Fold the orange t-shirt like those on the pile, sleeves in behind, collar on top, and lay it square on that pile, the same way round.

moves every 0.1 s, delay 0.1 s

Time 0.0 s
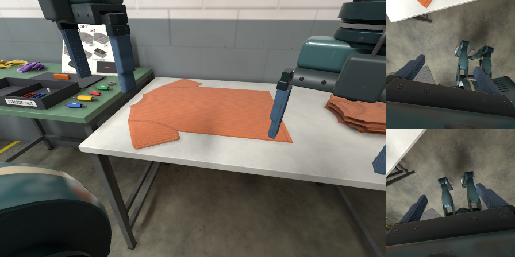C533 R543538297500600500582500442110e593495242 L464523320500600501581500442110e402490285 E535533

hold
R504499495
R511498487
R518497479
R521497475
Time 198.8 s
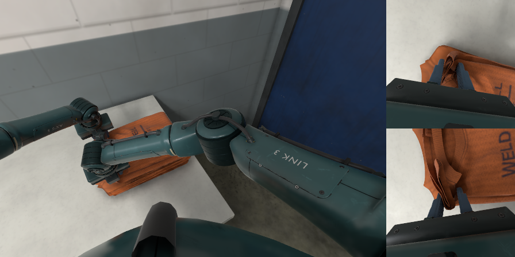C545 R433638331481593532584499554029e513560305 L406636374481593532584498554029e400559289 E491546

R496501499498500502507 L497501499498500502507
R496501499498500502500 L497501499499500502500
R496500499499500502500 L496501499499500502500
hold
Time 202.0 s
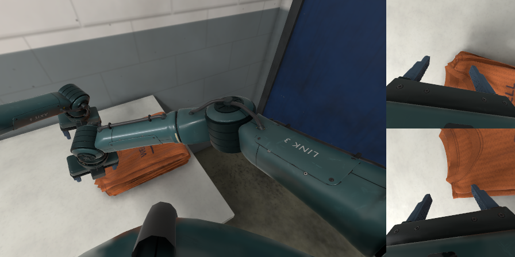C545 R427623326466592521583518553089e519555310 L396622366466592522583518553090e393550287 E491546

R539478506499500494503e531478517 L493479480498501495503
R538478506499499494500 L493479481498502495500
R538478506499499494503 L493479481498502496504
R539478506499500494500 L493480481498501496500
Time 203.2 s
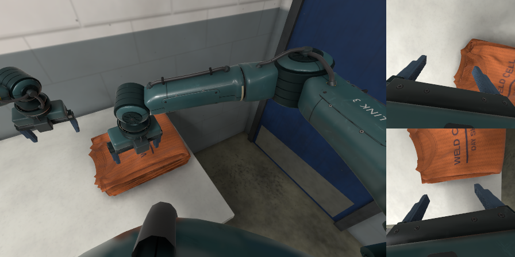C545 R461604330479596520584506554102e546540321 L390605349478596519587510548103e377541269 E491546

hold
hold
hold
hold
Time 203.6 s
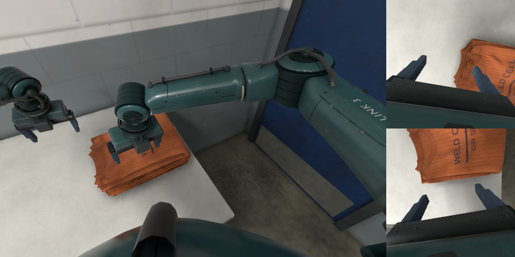C545 R461604330479596520584507554105e546540321 L390605349478596519587510548103e377541269 E491546

hold
hold
hold
hold
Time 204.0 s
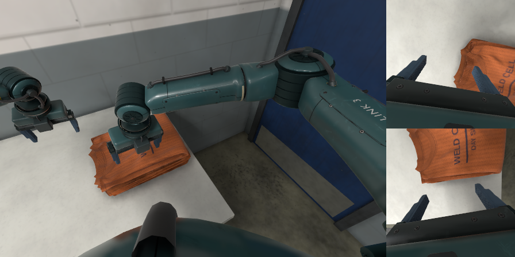C545 R461604330479596520584507554105e546540321 L390605349478596519587510548103e377541269 E491546

hold
hold
hold
hold
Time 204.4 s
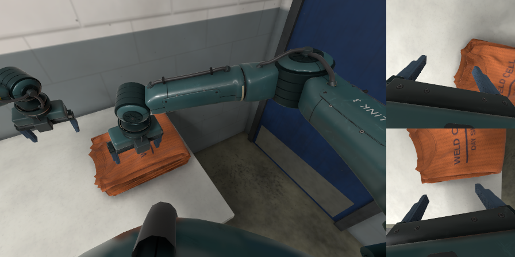C545 R461604330479596520584507554105e546540321 L390605349478596519587510548103e377541269 E491546

done
